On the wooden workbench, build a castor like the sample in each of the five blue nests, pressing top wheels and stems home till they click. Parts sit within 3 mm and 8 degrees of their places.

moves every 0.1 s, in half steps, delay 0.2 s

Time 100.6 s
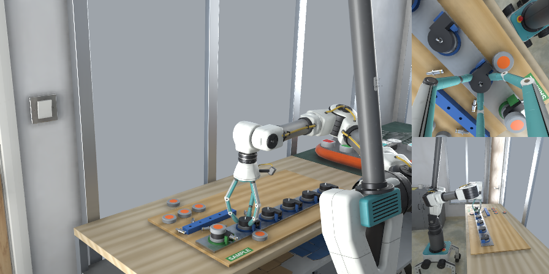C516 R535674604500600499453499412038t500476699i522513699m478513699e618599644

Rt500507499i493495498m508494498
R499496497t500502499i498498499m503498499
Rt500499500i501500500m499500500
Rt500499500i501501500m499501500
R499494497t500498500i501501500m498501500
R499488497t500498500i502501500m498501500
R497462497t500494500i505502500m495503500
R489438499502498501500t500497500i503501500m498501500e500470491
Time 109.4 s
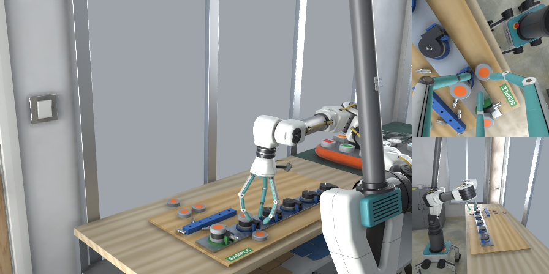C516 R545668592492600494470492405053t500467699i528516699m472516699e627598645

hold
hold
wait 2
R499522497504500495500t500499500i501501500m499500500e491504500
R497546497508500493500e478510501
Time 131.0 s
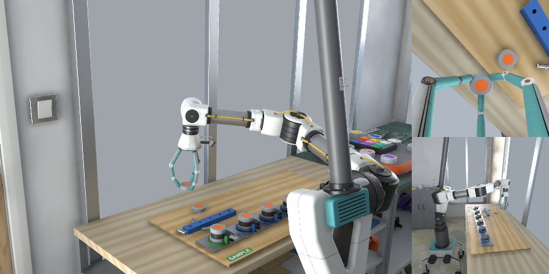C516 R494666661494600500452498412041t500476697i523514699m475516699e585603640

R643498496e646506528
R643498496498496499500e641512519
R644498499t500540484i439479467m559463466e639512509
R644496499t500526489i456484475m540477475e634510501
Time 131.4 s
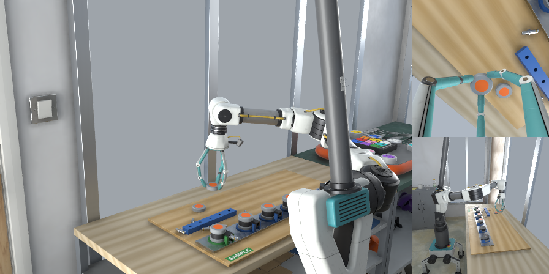C516 R516666661494600501453498412000t500499689i507494691m496503692e611603646

R644498499498498499500t500524490
R623498497t500482511i505512508m488501507
R576498498t500482512i503511507m490497507
Rt500484511i500509505
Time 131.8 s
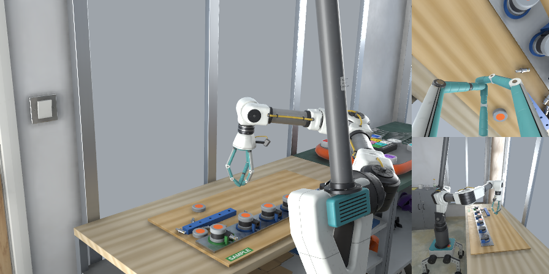C516 R540666661493600500454497411001t500504689i504493695m499509694e635605646

Rt500495504m500498502
Rt500504500i495498500m504497500
R499496497500500500500t500505500m504497500
R498498495t500499500i506504500m498501500
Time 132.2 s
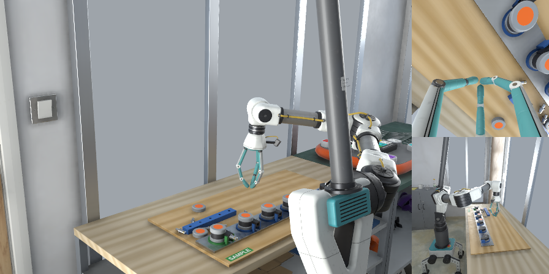C516 R544665661494600499454497411002t500491699i504502700m492504700e638606645

R485498475t500492500i511507500m493504500
R466498449501502498500m492505500
R446496422501504498500t500494500
R433498403502504496500e438484506
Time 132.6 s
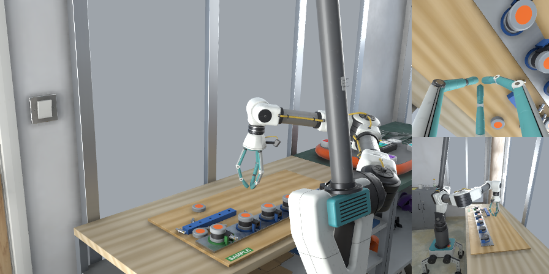C516 R542666658494600499454497411017t500484699i513508700m487507700e637606645

R426498393499504497500e428478504
R423498389499504497500
R423496389499504497500
R425498390499504497500
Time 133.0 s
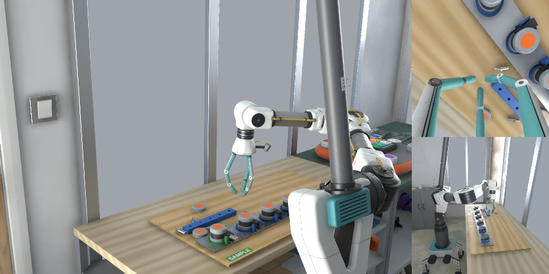C516 R530665642496600500452498413022t500483699i515509700m485509700e625602646

R425498390499504497500
R425498390499506497500e405480487
R423498389499506497500e401476480
R423496389
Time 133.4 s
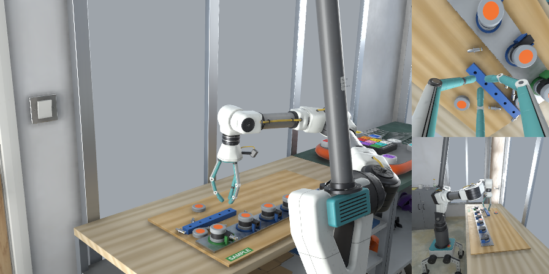C516 R516666621498600500449499414022t500483699i515509700m485509700e608599645

R424498392501504498500
R426502393501504498500
R435514403501504498500
R445526419e424508474
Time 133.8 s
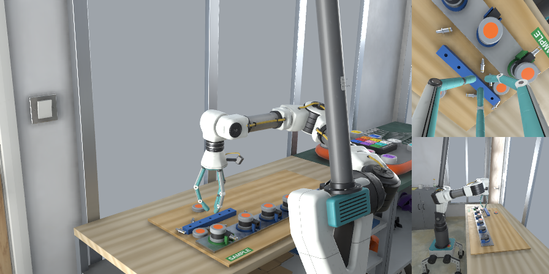C516 R505666605499600500447500415022t500483699i515509700m485509700e590595640

R465526448e455506483
Re481504493
hold
R502498496
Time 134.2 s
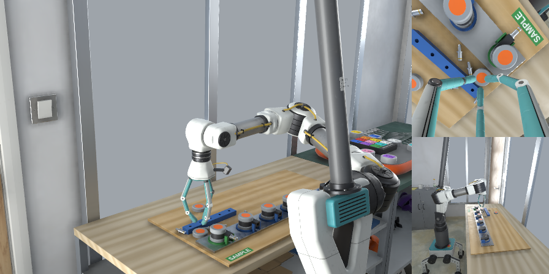C516 R498670595500600501446501416022t500483699i515509700m485509700e580595636

hold
hold
R499512497
R499524497
R500532496
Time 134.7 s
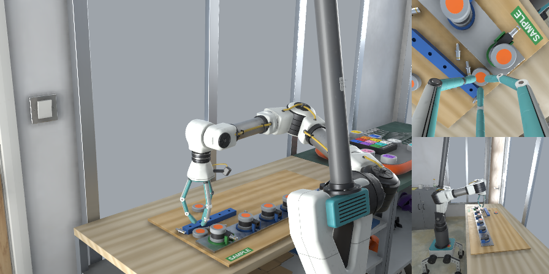C516 R498670595500600500446500416022t500483699i515509700m485509700e580596636

R500528496498500499500
R500520496
R499514497
hold
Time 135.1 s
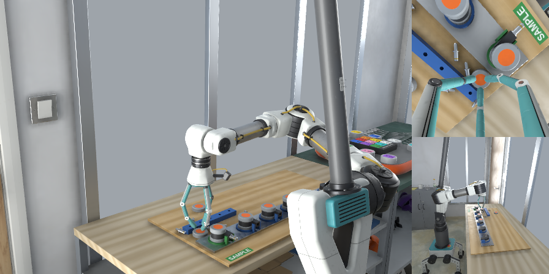C516 R498675595500600500446500416022t500483699i515509700m485509700e579599637

hold
hold
hold
hold
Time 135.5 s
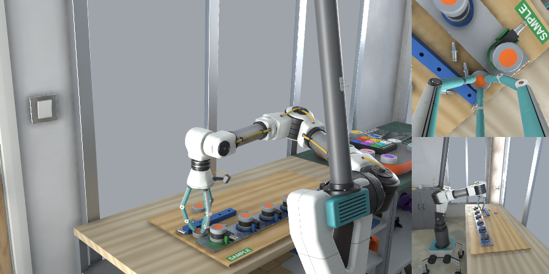C516 R498676595500600499446499416022t500483699i514509700m485509700e579599637

hold
R501500498
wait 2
R494500493
R482500481i501500499
R470500470m501499499
R462500463
R466500469
Rm499501500
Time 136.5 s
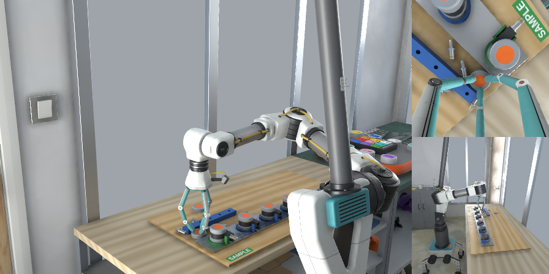C516 R495676592500600499446500416022t500482699i515509699m485508699e574600635

R492500490
hold
hold
R499494497
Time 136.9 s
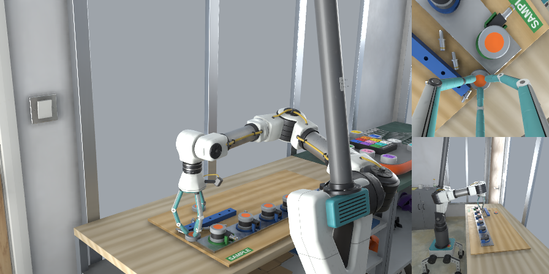C516 R491676589500600500446500416023t500482699i515509699m485509699e572600633

R499486497t500501500
R499468497500502500500
R501454498500506500500
R502460496502518501500
R501476498502530501500
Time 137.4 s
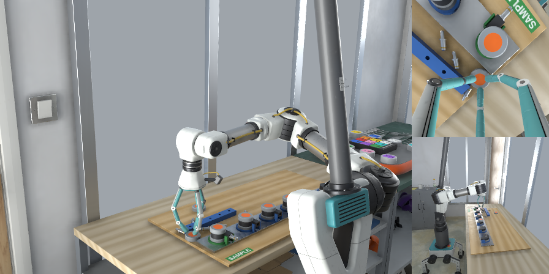C516 R491671589500600499444500417022t500483699i515509699m485509699e572598633

R499490497500540500500
R499496497500542500500t500496500i503502500m497502500
R499498497500538500500t500490500i508504500m492505500e500488496
R500498496500532500500t500486500i512507500m488507500
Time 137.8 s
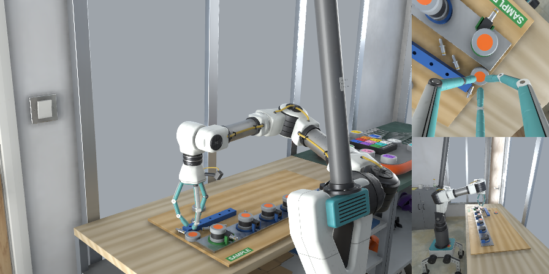C516 R491670589500600500427500431026t500481699i517510699m483510699e572596632

R500498496500522500500t500484500i514508500m486508500
hold
hold
hold
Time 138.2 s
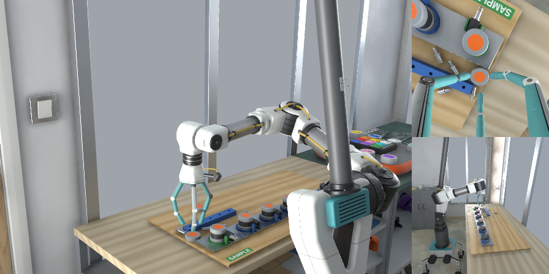C516 R491670589500600500420500441058t500464699i531518699m470518699e573594632

hold
R501510498504506502500
R503524497506514505500
R505538498508516506500
R505542498506514505500t500503500i498499500m502499500
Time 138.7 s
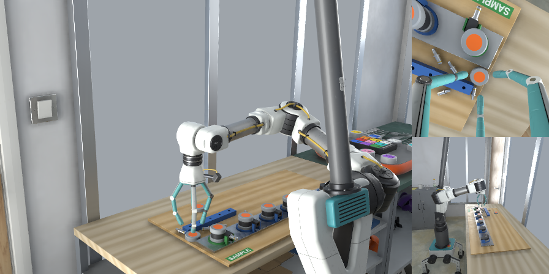C516 R491671589499600501418500443061t500463699i532518699m468519699e573594632

R503538499t500505500i496498500m504498500
R501530498502506501500
R501518498t500505500i496498500m504498500
Rt500505500i496498500m504498500
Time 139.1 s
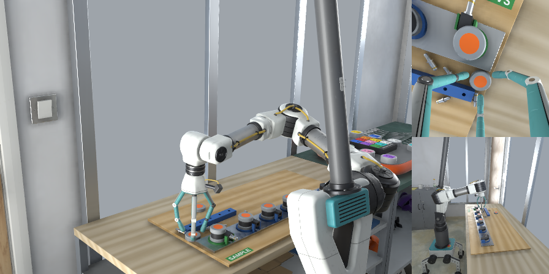C516 R492678589497600504414499449054t500467699i529517699m471517699e573596633

Rt500505500i496498500m504498500
Rt500505500i496498500m504498500
Rt500502500i497498500m502498500
Rt500508497i489493497m511493497
Rt500514495i482489494m519489494
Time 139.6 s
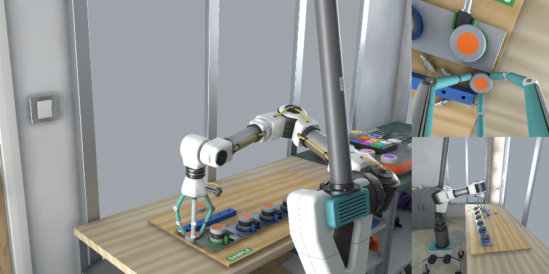C516 R492679589497600504414499449047t500472700i526515699m474516700e573597633

Rt500517495i479488493m521488493
Rt500515496
hold
R499482497t500526492i465479486m535480486
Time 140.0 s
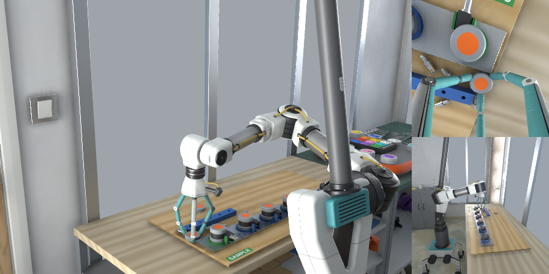C516 R492679589497600504414499449044t500474698i525515699m475515699e573597633

R499450497t500542483i447469471m553470472
R509420504502498501500t500545480i443466467m557468468e523458498
R527404517500494500500i443466466
R556416535500490500500t500543482i443465466m557469467
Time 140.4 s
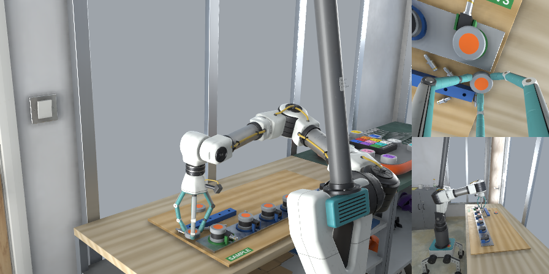C516 R492673589497600504414499449042t500476697i525516699m476514699e574594632

R583448554500486500500
R601478567500484500500i443464466e617506548
R609494573501482498500e624516547
R611496574501482498500e629520540
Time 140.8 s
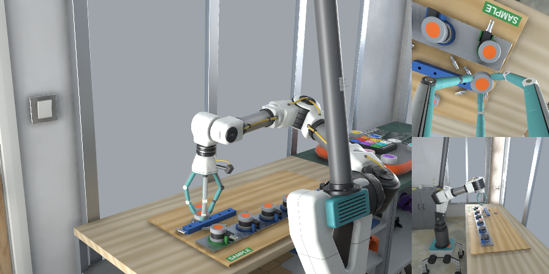C516 R506663599495600504418498442041t500476697i525516699m476513698e588590637

R611498574501482498500t500541483i443464467m559475468e634524534
R611498574501482498500i445460466m562483468e636526526
R614498573501482498500i449454466m563489469e636530517
R611498574501482498500i453446466m557497474e636536510
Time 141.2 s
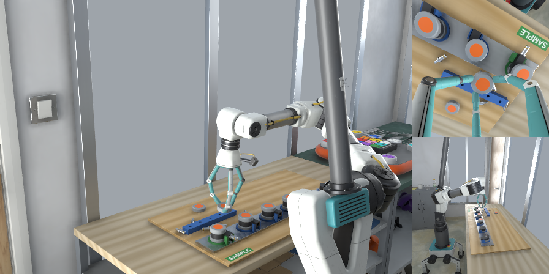C516 R523662611495600503424499435039t500478696i520527699m478499696e611593643

R611498574501482498500i456440465m556502476e636536501
R611498574501482498500i456439465m556504476e636536493
R611498574501482498500i457437464m557506476e631536484
R612496572501482498500e628536476
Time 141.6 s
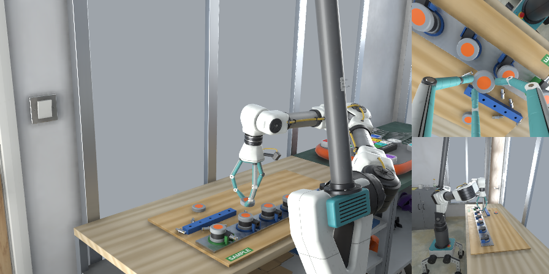C516 R542663624495600503432499427038t500479696i519529698m479498695e634599644

R612498572501482498500
R611498574501482498500i458436464m556506477
R611498574501482498500
R613498575500482500500
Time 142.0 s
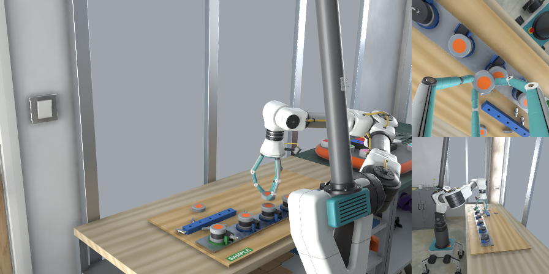C516 R561663637495600502440499420039t500479696i519529698m479498695e655605640

R613498575500482500500
R613496575502482501500
R611496574503482499500
R605502569503484499500
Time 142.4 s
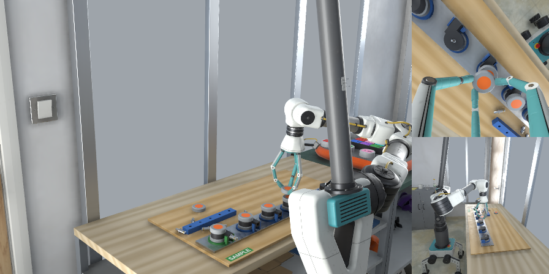C516 R581663650494600501449498414039t500479696i519529698m479498695e672612632

R591512560501486498500
R568516543
R537510524
R515504507
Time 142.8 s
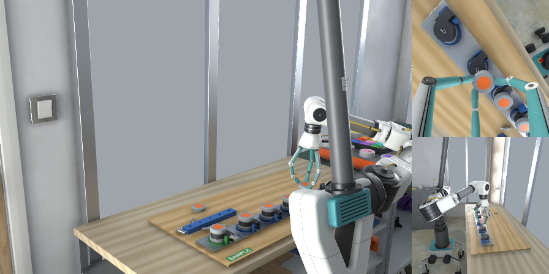C516 R598665662494600501457498410039t500479696i519529698m479498695e682617625

hold
hold
R495500502497500492500
R489504504493500486500e469484528
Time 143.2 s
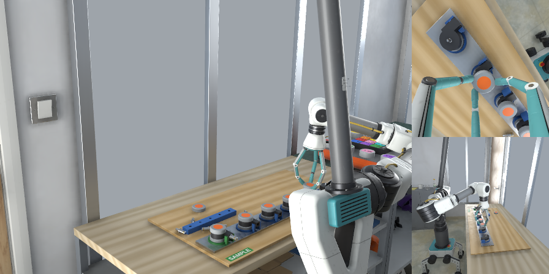C516 R599665663494600501457498410039t500479696i519529698m479498695e683618624

R487510505490500484500
R489514504492500488500
R496518500
R499524497
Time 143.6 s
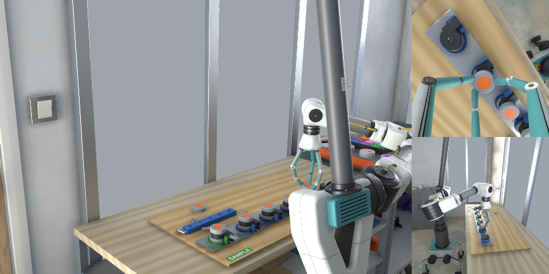C516 R598667664502600496457498410039t500479696i519529698m479498695e678615628

R499528497
R502530496
R502526496
R501524498498500499500t500540483i449452468m551484473
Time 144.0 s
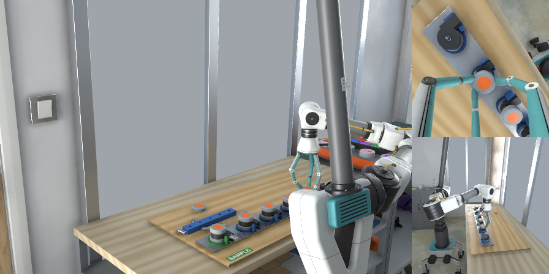C516 R598670664503600497457498410038t500479696i519529698m479498695e677616628

hold
hold
hold
hold
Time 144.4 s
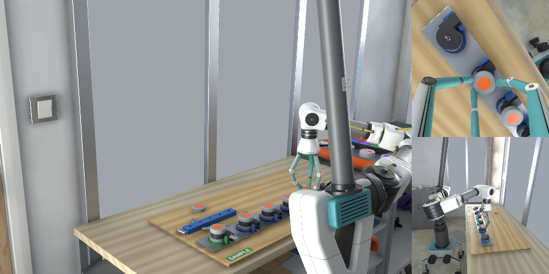C516 R598671664503600496457497410038t500480696i515532697m480495694e677616629

R500506496t500520493i474474489m520495492
R501486489t500497501i532511513m484510508
R500482487t500487503i547524519m476518511
Rt500480504i558519519m474524511
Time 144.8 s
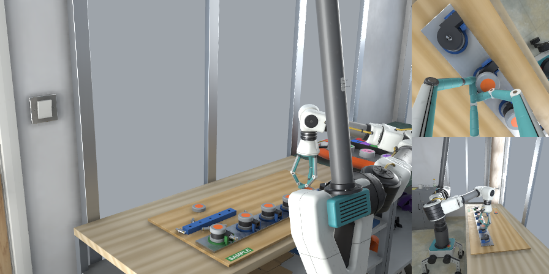C516 R597671664502600496457497410023t500484695i481513683m490490690e677616629

R505500494i561513515m484522506
R505494498t500491502i546503505m494515503
R503462497i515494500m498508501
R494434495i493490499
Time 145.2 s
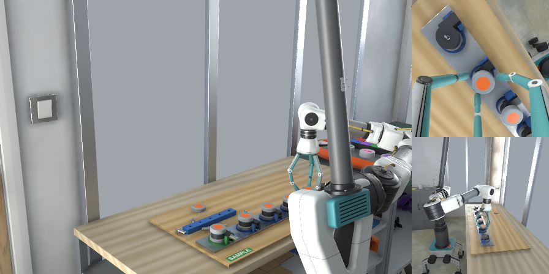C516 R598670664503600495457497410069t500465699i543530700m469515699e677616628

R461428493t500499500i484490499m499502500
R425440490i487494500
R390464484502498501500e422462545
R374482481
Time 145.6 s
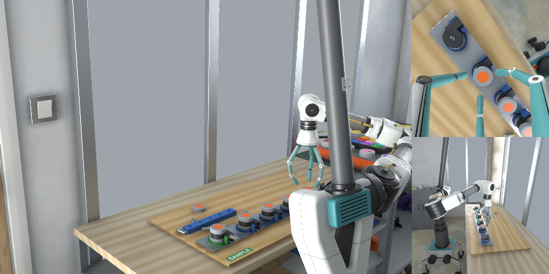C516 R593660663503600496457497410063t500463699i535520699m468518699e672612632

R368492481502498501500i499500500
R367498482502498501500
R365500481
R365498481504498502500e393478532
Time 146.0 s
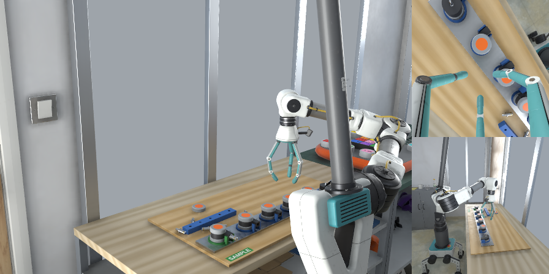C516 R568658661503600497458498409062t500463699i532519700m468518699e655606640

R366496480e389476526
R368498481e387480520
R368498481503498503500e387486516
R367498482e385492510
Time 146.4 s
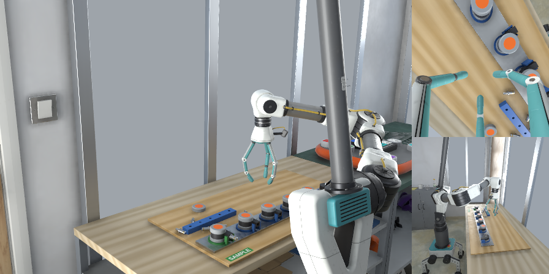C516 R548658658503600498459499409062t500463699i532519700m468518699e636602645

R367496482e384490503
R367496482503500503500e380492497
R366498480e376496491
R368500481504498502500e377500485
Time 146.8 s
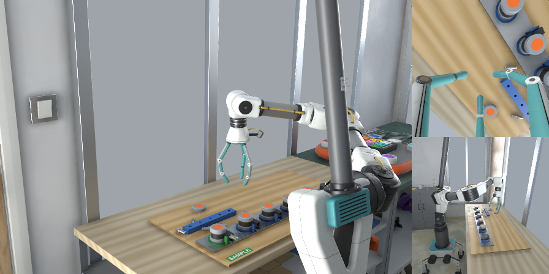C516 R526658655502600499459499409062t500463699i532519700m468518699e615600646

R380500482504498502500e386498480
R398498486
R434496489
hold
